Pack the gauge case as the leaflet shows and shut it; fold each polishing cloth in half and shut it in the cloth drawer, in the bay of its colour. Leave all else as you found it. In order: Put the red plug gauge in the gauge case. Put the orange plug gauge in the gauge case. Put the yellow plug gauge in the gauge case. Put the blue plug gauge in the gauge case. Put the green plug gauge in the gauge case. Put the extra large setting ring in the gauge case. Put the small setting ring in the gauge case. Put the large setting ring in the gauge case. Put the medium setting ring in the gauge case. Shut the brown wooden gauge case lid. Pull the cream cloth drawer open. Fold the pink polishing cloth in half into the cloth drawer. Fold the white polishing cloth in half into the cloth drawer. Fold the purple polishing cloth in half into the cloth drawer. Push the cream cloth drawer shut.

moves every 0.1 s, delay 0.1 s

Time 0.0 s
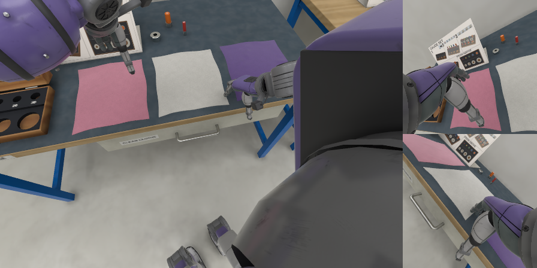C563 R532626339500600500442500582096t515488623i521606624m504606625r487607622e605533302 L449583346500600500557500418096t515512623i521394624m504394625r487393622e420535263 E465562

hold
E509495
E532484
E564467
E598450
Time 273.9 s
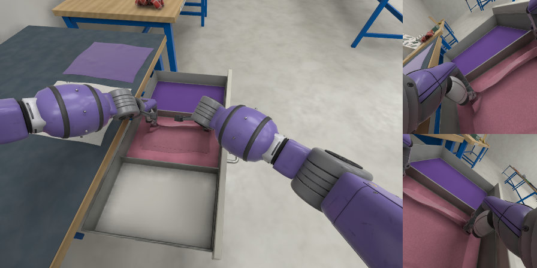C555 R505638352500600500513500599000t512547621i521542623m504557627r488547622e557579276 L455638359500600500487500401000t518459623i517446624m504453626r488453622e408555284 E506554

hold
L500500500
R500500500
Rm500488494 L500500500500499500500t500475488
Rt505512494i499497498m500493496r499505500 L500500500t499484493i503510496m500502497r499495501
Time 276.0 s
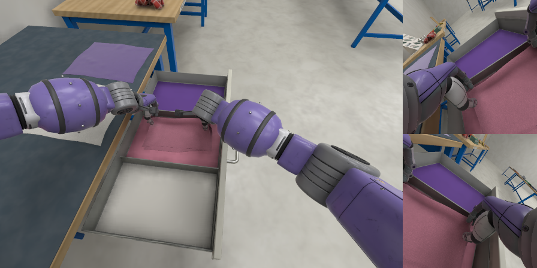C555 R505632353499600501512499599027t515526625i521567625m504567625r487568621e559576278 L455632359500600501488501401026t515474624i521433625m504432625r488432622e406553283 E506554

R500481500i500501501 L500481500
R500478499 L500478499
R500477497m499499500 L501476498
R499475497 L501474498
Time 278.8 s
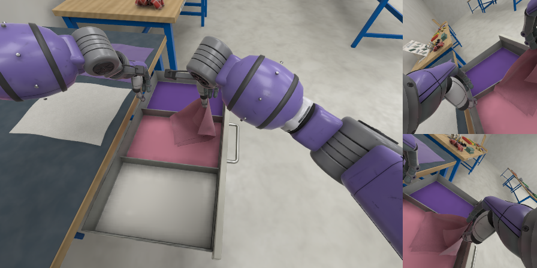C555 R504600350499600501512499599027t515526625i521567625m504568625r487568621e564567284 L456600356500600500488500401026t515474624i521433625m504432625r488432622e398537281 E506554

Ri500500501m501500501
Rm501500501
hold
hold
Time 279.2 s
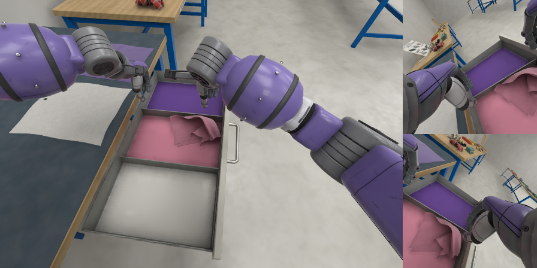C555 R504600350499600501512499599027t515526625i521568625m504568625r487568621e564567284 L456600356500600500488500401026t515474624i521433625m504432625r488432622e398537281 E506554

hold
hold
hold
hold
R500503500500500499500t500499500i500501500m500501500r500501500
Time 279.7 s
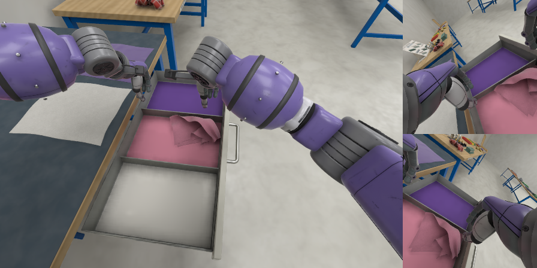C555 R504600350499600501512499599027t515526625i521567626m504567625r487568621e564567284 L456600356500600500488500401026t515474624i521433625m504432625r488432622e398537281 E506554

R500507499499500498500t500493500i500507500m500507500r500507500
R499513498499500496500t500491500i500509500m500509500r500509500
R499518498499500495500
R499522497499500493500
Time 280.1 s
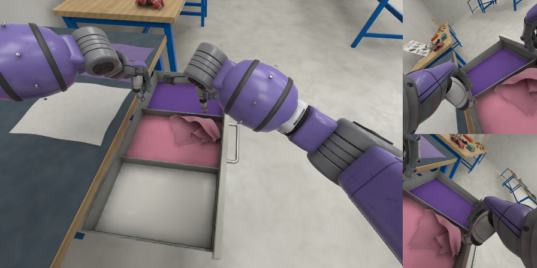C555 R504604349504600500512500599041t515519625i521575626m504575625r487575621e562567284 L455600356500600500488500401026t515474624i521433625m504432625r488432622e398537281 E506554

R498525496499500492500e491504500
R498527496499501492500e489504499
R499526497499501493500e488505498
R499527497499500493500e488506497
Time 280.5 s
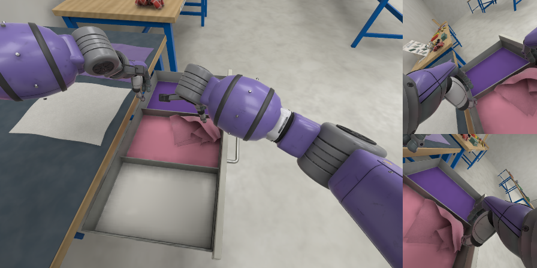C555 R504615348515599498513500599045t515517625i521577626m504577625r487577621e558569283 L456600356500600500488500401026t515474624i521433625m504432625r488432622e398537281 E506554

R501527497499500493500e490507497 L500501500
R503527497e494508496
R505527498
R507525498
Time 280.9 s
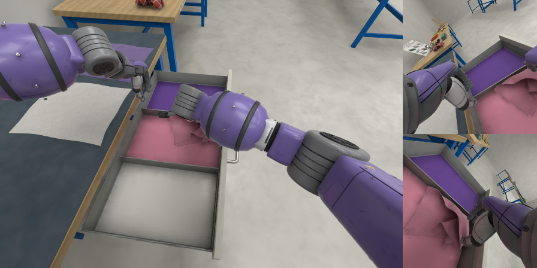C555 R505626347522597497513500599045t515517625i521577626m504577625r487577621e554572282 L456600356500600500488500401026t515474624i521433625m504432625r488432622e398537281 E506554

R507525499
R507524499
R504519499
R503514499
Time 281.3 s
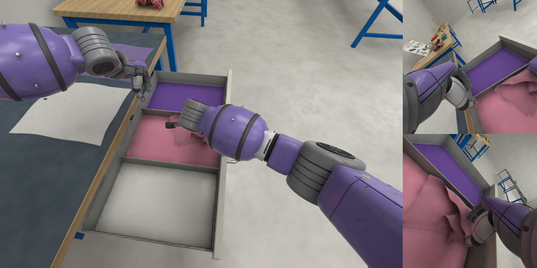C555 R508637346522597497513500599045t515517625i521577626m504577625r487577621e554576279 L456600356500600500488500401026t515474624i521433625m504432625r488432622e398537281 E506554

R502508499
R501504499
hold
hold
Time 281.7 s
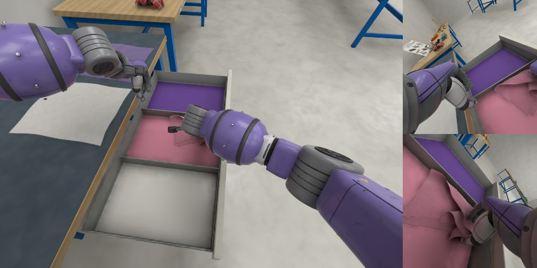C555 R508640346522598497513500599045t515517625i521577626m504577625r487577621e554578278 L455600356500600500488500401026t515474624i521433625m504432625r488432622e398537281 E506554

R500500500500499499500t500504500i500497500m500497500r500498500
Rt500506500i500494500m500495500r500495500
Rt500506500m500495500
Rt500505500i500494500m500495500r500495500
Rt500505500i500494500m500495500r500495500
